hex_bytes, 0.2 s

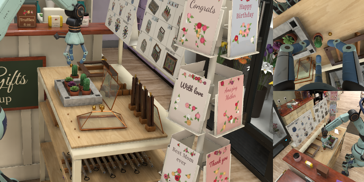R -267 636 1905, 0 100 1, 56 -1 83, 56, tips 0 -36 147, 31 18 146, -31 18 147. Base. Camera 1617, 3 38 93, 100 -7 0

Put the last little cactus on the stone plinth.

7E080388E8008008009B2800800800800800800800800800800800800
